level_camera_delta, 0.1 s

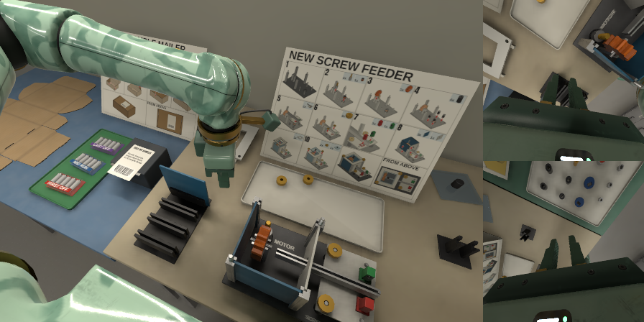R 546 322 31, 0 100 0, 26 0 -96, 22. L -34 387 286, 0 100 1, -3 1 -100, 21. Base. Camera 1383, 0 76 65, 100 0 0

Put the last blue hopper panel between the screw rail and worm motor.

R500500500500500500500 L440506521499527501500 B500500500
